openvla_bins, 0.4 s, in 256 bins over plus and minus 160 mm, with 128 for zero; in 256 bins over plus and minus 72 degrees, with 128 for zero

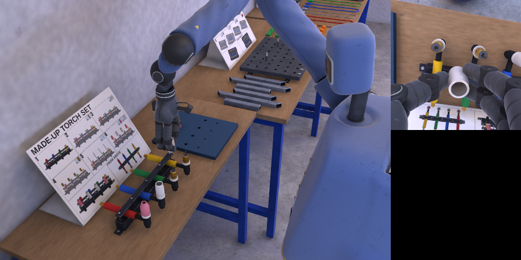R -82 42 1391, 5 82 57, -35 55 -76, 15, tips 0 -19 176, 15 18 178, -15 18 178. Base. Camera 998, -5 -81 -58

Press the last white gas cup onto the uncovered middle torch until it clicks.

132 152 99 128 136 133 0 128 128 128 128 128 128 128 128 128 128 128 128
